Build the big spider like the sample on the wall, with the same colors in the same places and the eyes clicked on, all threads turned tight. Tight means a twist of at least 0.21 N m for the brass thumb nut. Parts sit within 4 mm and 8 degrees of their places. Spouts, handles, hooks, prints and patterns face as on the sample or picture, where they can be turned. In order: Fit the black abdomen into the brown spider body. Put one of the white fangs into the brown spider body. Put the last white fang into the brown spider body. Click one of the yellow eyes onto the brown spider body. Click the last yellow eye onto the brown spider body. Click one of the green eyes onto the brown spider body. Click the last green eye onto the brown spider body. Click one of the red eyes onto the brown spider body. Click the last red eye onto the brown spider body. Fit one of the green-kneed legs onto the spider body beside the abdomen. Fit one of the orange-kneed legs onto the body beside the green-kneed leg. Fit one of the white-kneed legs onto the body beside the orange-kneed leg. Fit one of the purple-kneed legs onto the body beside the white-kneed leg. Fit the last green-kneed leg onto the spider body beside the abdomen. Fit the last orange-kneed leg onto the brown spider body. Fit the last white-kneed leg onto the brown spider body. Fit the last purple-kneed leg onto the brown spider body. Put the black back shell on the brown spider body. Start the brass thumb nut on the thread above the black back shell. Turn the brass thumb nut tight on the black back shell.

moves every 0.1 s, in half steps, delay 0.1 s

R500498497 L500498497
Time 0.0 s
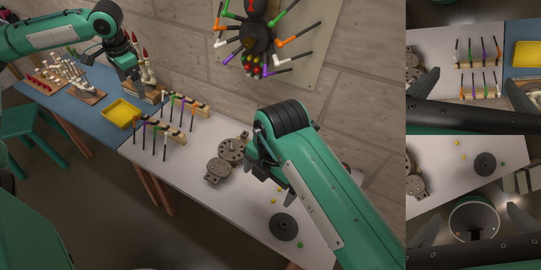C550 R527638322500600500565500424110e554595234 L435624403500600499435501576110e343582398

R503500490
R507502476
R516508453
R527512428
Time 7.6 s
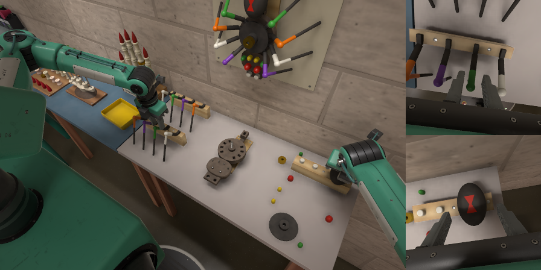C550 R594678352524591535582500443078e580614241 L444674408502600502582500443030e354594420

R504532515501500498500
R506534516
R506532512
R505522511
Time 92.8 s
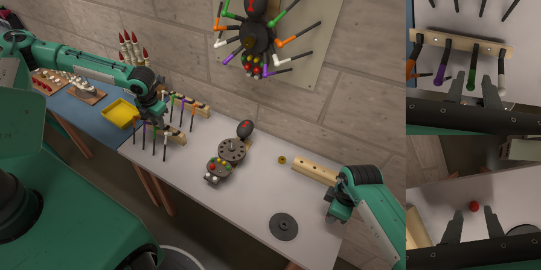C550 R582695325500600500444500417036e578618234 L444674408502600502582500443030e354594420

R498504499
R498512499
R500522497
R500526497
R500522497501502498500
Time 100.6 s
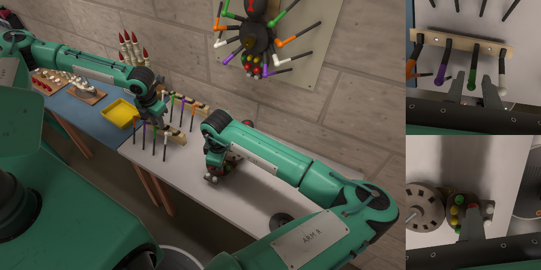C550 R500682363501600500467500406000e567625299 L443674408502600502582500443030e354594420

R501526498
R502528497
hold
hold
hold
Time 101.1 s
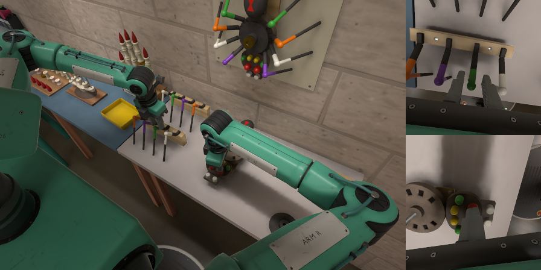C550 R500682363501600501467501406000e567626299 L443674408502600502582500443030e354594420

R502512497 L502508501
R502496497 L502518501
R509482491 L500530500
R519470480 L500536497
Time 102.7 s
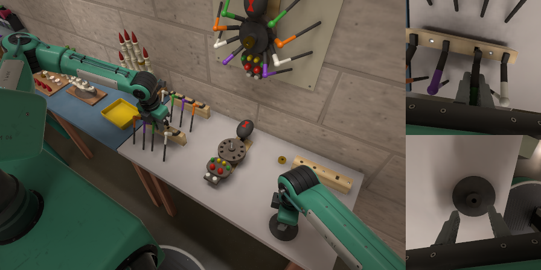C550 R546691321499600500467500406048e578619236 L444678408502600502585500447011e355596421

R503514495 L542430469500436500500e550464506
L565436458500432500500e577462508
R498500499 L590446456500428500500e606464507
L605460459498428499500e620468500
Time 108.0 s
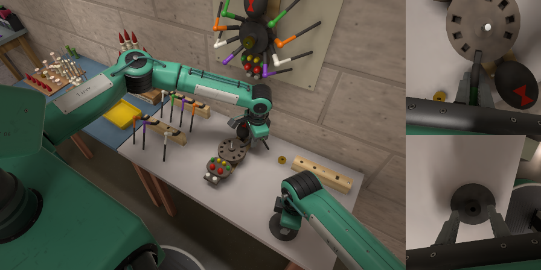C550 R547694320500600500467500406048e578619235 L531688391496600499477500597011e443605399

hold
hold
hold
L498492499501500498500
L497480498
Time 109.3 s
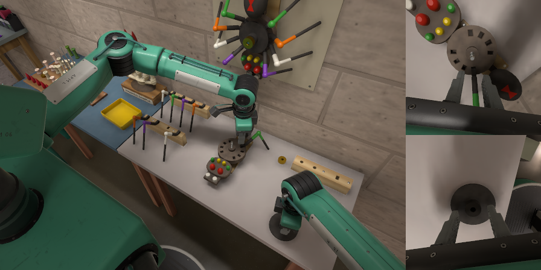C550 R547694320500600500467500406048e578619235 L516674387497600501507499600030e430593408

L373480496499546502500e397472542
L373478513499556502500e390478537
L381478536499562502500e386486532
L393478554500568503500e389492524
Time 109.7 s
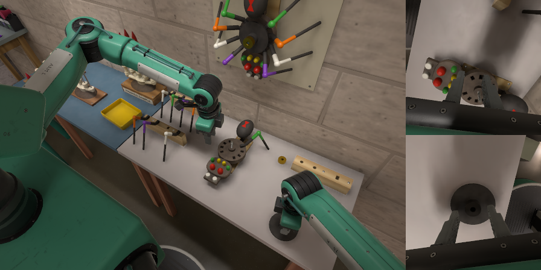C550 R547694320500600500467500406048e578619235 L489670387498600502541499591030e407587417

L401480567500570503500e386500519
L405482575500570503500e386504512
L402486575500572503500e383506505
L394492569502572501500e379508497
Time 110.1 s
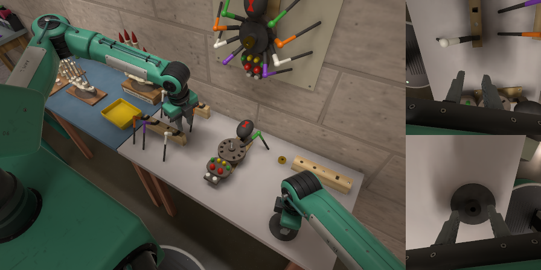C550 R547694320500600500467500406048e578619235 L468666400499600503580499560030e382586422

L387496562500570500500e375512490
L385500555500570500500e373518481
L386504549500572503500e383522475
L393508544500572503500e392520470
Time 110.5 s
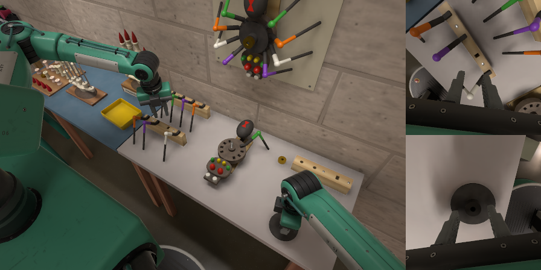C550 R546694320500600500467500406048e578619235 L445665414501600502599499512030e354588420

L403518536502570501500
L419532528502568501500
L441544522500558503500
L468550514502540501500
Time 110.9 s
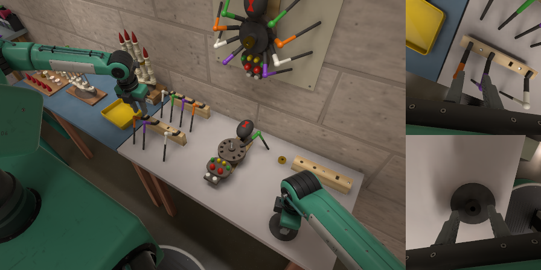C550 R546694320500600500467500406048e578619235 L425669422502600502592499461030e333594413

L488552504500524500500
L496550499
L500544497e514508508
L500536497
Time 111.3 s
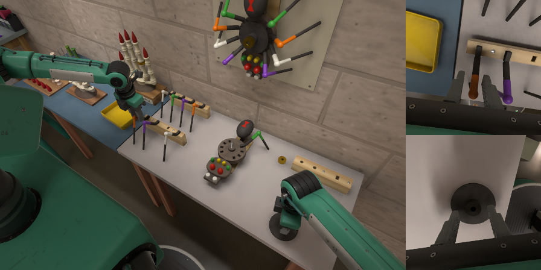C550 R546694320500600500467500406048e578619235 L420680424502600502582499443030e331598412

L500520500
L500508500
hold
hold
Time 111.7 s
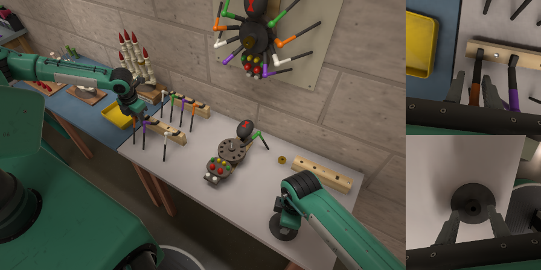C550 R546694320500600500467500406048e578619235 L420686424502600502582499443030e332599413

hold
hold
L500498497
L501498498
L501498498
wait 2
L500494497
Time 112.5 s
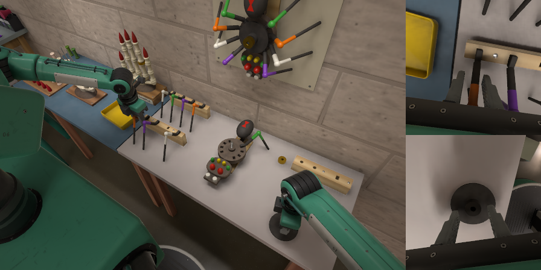C550 R546694320500600500467500406048e578619235 L421686424502600502582499443030e332599413

L502492497502500501470
hold
hold
L498498499
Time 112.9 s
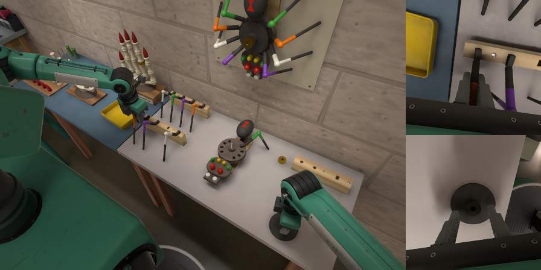C550 R546694320500600500467500406048e578619235 L421685424501600502582500443011e333599413

L498496499
L498484499
L500470497
L500460497500498500500
L501454496500492500500
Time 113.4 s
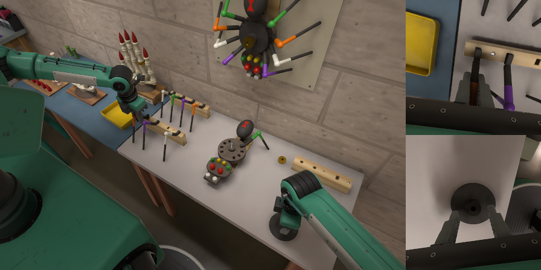C550 R546694320500600500467500406048e578619235 L421682424502600502582500443011e332598413

L510442485501478498500
L526436470500464497500e518470506
L553440447498454499500
L577448427500450500500
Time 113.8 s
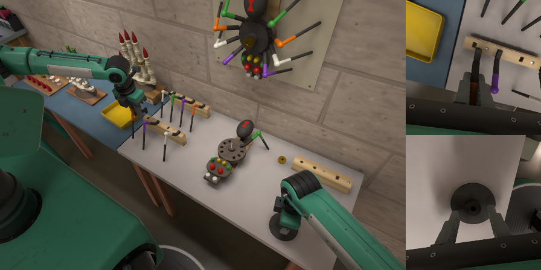C550 R546694320500600500467500406048e578619235 L424670421502600503590499457011e332594412

L592460418500452500500
L598470418500456500500e617466532
L601476417498456499500e629466526
L603478421498456499500e632472518
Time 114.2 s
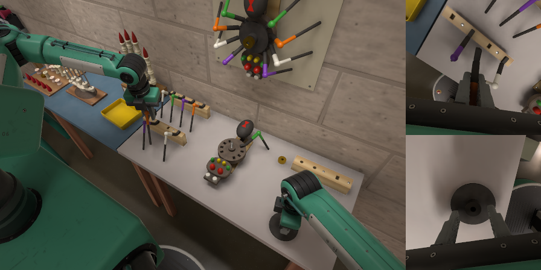C550 R546694320500600500467500406048e578619235 L442662405500600504600500490011e352587419

L604484422498454499500e636478509
L604492422500456497500e636480499
L603502421500458497500
R498498499 L598514420501458498500
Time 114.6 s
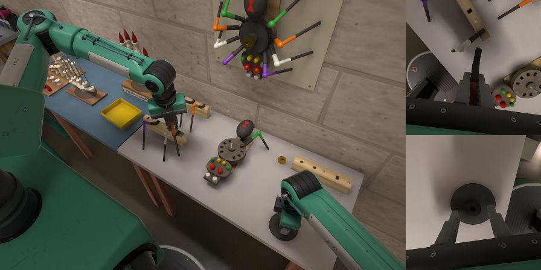C550 R546694320500600500467500406048e578619235 L465658388499600503597500523011e382581421

L598526420501460498500e636510474
L599534426500460497500e629516467
L601538437498460499500e621524461
L605540452498458499500e612532457
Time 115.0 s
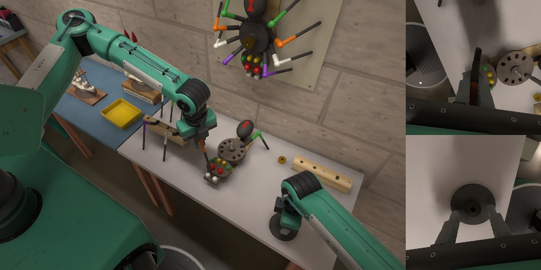C550 R547694320500600500467500406048e578619235 L487663371498600504586500551011e411582415

L612536481500458497500e597538456
L615532511500456497500e586538455
L610524542500456497500
L602518560501456498500
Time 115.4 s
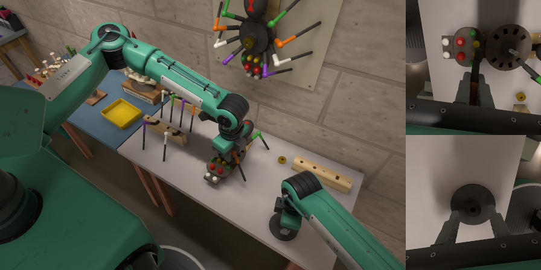C550 R547694320500600500467500406048e578619235 L511672366497600502566501575011e433589405

L579518561501458498500
L555518551502460497500
L529518535502470497500
L509518519501482498500e511512491
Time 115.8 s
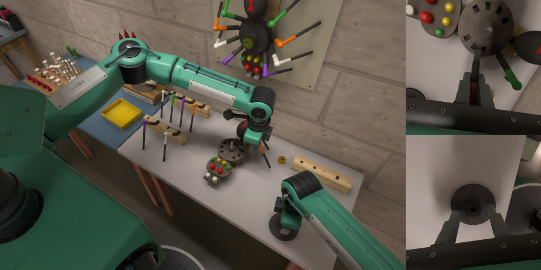C550 R547694320500600500467500406048e578619235 L529676377497600501540500592011e443597398

hold
L496502502
hold
hold
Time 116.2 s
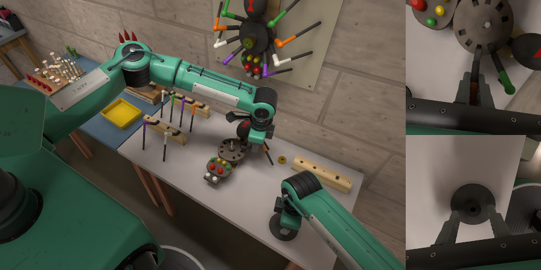C550 R547694320500600500467500406048e578619235 L531679379497600502533499595011e445598397

hold
hold
hold
L494498501
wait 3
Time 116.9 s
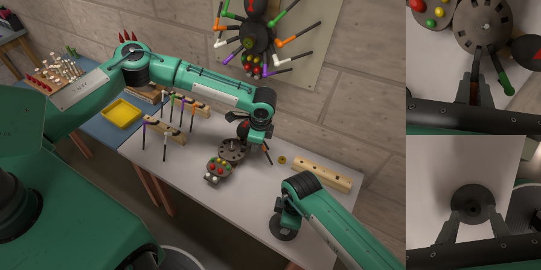C550 R547694320500600500467500406048e578619235 L530679379497600502533500594011e444598398

L497498500
L498500503
L499504504
L499508502
L497510500
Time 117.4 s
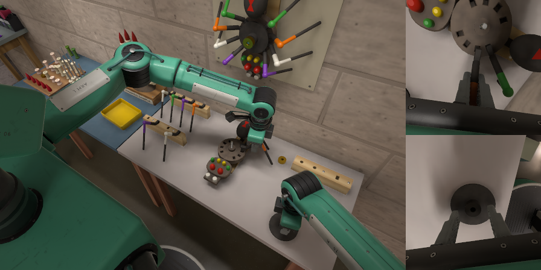C550 R547694320500600500467500406048e578619235 L531680380497600501533500594011e444598398

L496510499
L496510499
L498510499
L498510499
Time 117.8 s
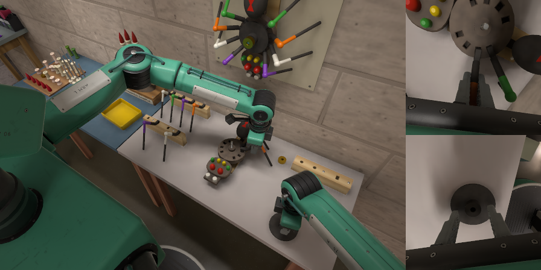C550 R547694320500600500467500406048e578619235 L530683380497600501533500594011e444600398

L498510499
L497510500
L497508500
L498506499
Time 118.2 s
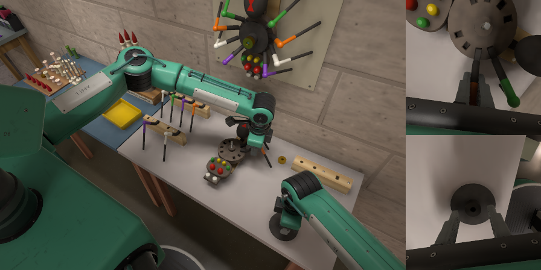C550 R547694320500600500467500406048e578619235 L530685380497600502533500594011e445602398

hold
hold
L498498499
hold
hold
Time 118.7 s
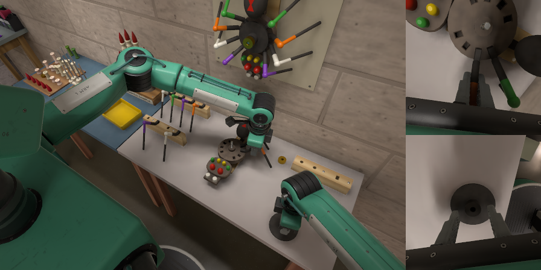C550 R547694320500600500467500406048e578619235 L530685380497600502533499594011e445602397

hold
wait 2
L498498499500498500510
hold
hold
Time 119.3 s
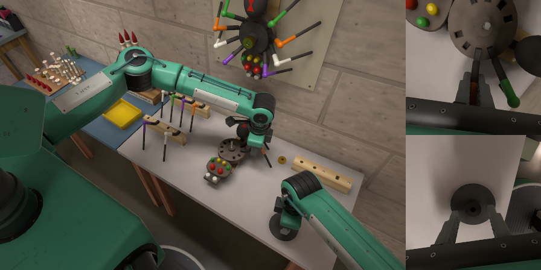C550 R547694320500600500467500406048e578619235 L531685380497600502532500595020e445602397

hold
L496490499
L496474499
L496458499500502500500
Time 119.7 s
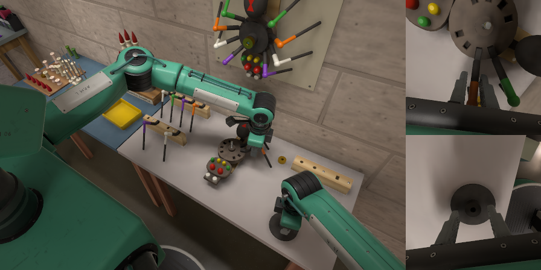C550 R547694320500600500467500406048e578619235 L530684380497600502532500595021e445602397

L494448498
L477456494500510500500
L453474486500524500500
L421492480500538500500e449476537
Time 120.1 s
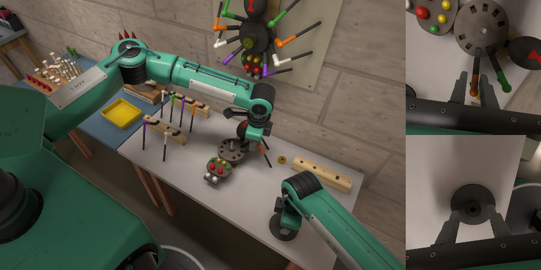C550 R547694320500600500467500406048e578619235 L528675379497600502537499593021e442597399

L393506478500550500500e429478548
L379504487500562500509e416484553
L379496505500568500500e407486552
L387482528499572502500e396484549
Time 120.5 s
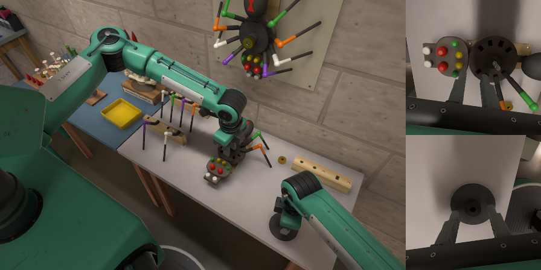C550 R547694320500600500467500406048e578619235 L505675376499600503571499571030e428592409

L398472550499572502500e394486542
L402468565500574503500e388484536
L400470569500574503500e383488530
L395480561500572503500e383496523
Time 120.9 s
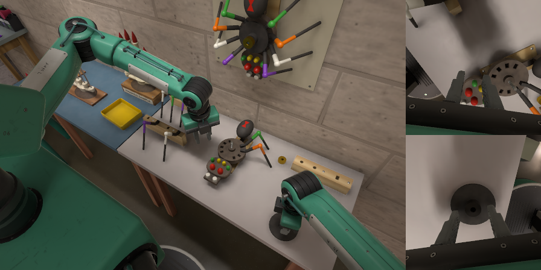C550 R547694320500600500467500406048e578619235 L484670387500600503597499525030e404588418

L393488557499574502500e381500516
L399500546499574502500
L407512534502572501500
L428526522502562501500
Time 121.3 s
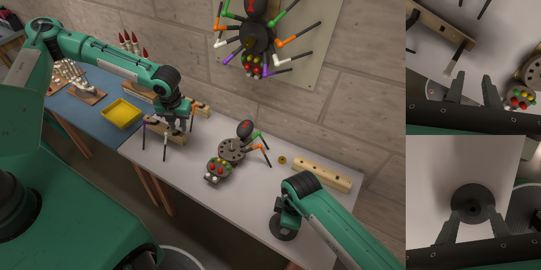C550 R546694320500600500467500406048e578619235 L463668398502600502596499471030e379587422

L457538511502548501500
L480548503499530502500e490524503
L494550501500514500500e508520503
L497546500
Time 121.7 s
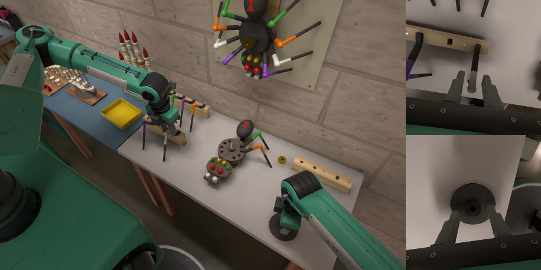C550 R546694320500600500467500406048e578619235 L454677400502600502583499444030e368592422

L498536499
L498524499
hold
hold
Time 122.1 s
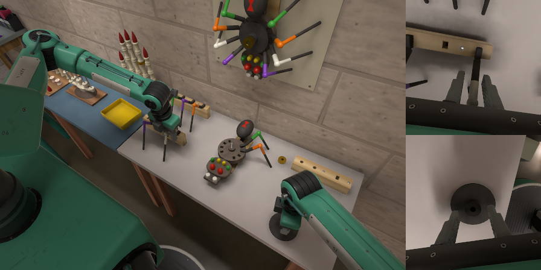C550 R546694320500600500467500406048e578619235 L454684400502600502582499443030e369596423

hold
hold
hold
L500498497
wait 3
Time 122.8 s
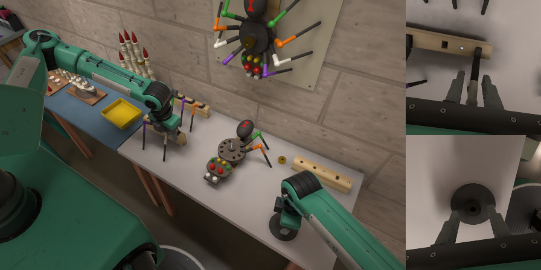C550 R547694320500600500467500406048e578619235 L455684400502600502582499443030e369596423

L499498502
L500496503500500500470
hold
hold
hold
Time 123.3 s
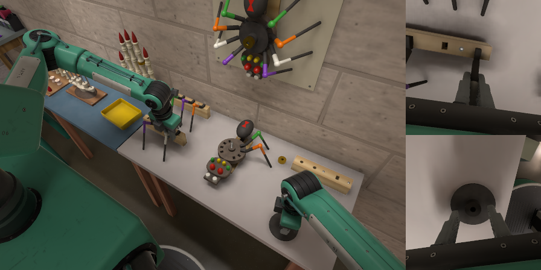C550 R546694320500600500467500406048e578619235 L455684400502600502582499443011e370596423

L498496499
L498484499
L498472499
L498460499500498500500
L503454495500492500500
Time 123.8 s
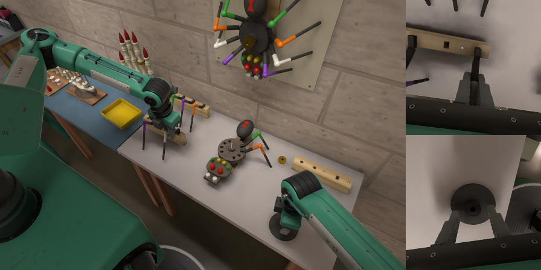C550 R546694320500600500467500406048e578619235 L455680400502600502582499443011e369595423

L523450485500478500500
L550448474500464500500e557470499
L578450462500454500500e591466496
L601452451500452500500e615470491
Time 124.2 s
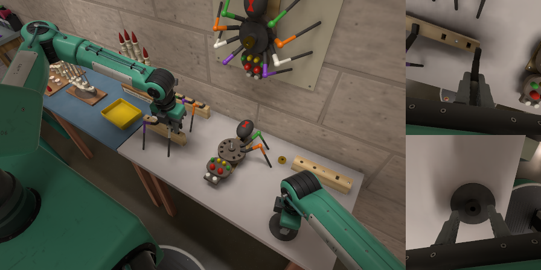C550 R546694320500600500467500406048e578619235 L462669397501600502592500461011e374590423

L610456448500454500500e625476483
L611460447500454500500e623480475
L609468443501452498500e621486468
L608482437501452498500e618492461
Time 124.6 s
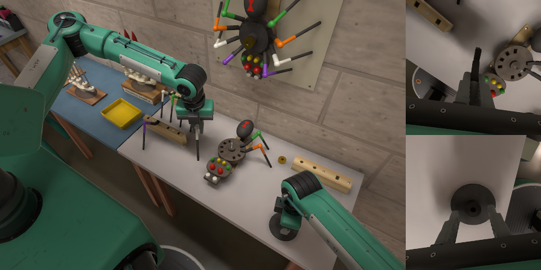C550 R547694320500600500467500406048e578619235 L486661386499600503600501495011e399583419

L607500436500452497500e618504454
L607518439500450497500e615516449
L604538454500448497500e610530446
L595554470500446497500e596542448
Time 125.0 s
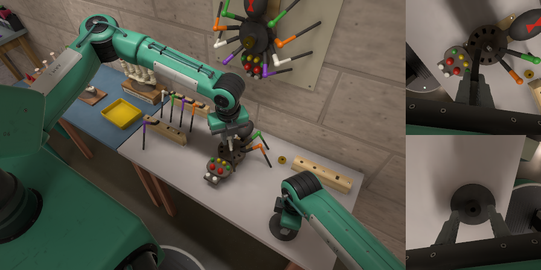C550 R547694320500600500467500406048e578619235 L510662373498600503595501531011e425583409

L571562487501452498500e571548459
L546560498501460498500e547544472
L519548504500474497500e525532486
L503532502498486499500
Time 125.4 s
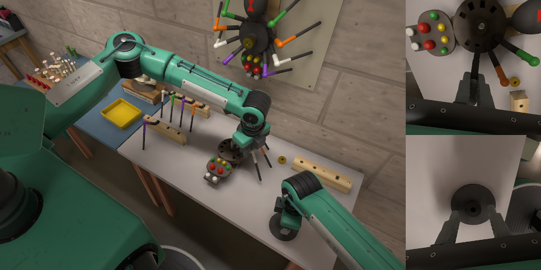C550 R547694320500600500467500406048e578619235 L524675370497600502580500560011e441592400

L497514500500494500500
L497504500
hold
hold
hold
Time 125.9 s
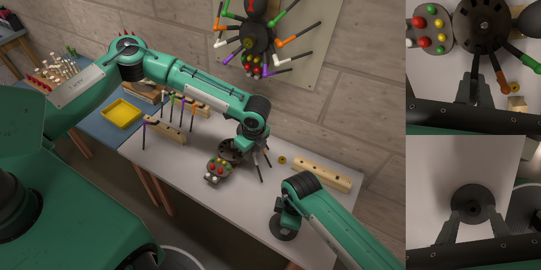C550 R547694320500600500467500406048e578619235 L524678370497600502577500563011e442594399

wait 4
L496498502
hold
L496502502
L497506500
L497510500
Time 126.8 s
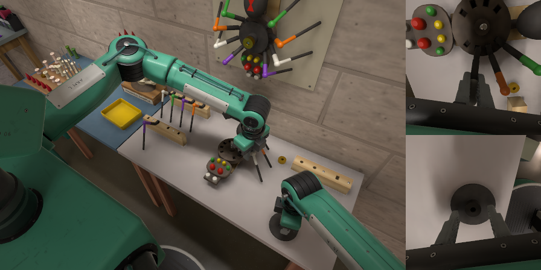C550 R547694320500600500467500406048e578619235 L524678371497600502577501563011e441594400

L497510500
L497510500
L497510500
L497510500
